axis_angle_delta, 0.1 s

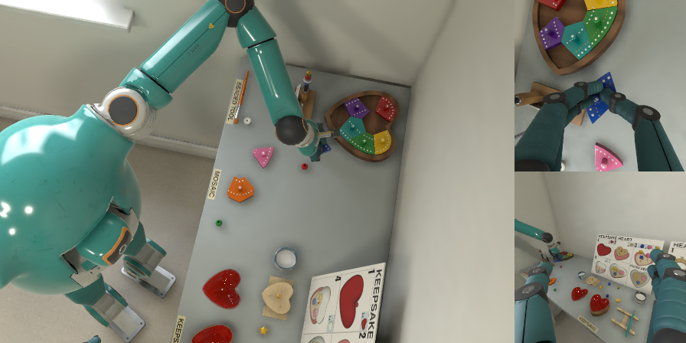R 365 -201 379, 50 86 -7, 86 -51 -1, 126, tips 0 -75 146, 12 74 147, -12 74 147. L 347 544 78, 14 42 -90, 61 -75 -26, 1, tips 0 8 145, 12 -5 145, -12 -15 147. Base. Camera 601 -98 1592, -21 30 -93, 79 61 2

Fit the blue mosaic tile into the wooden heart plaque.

right position: 0.0 0.0 0.0
left position: -0.2 2.7 0.2; rotation: 0.00 0.09 1.00 18.5; gripper: 0.0; thumb: 0.0 -0.3 -0.1; index: 0.0 0.0 0.0; middle: 0.0 0.4 -0.1
base: 0.0 0.0 0.0
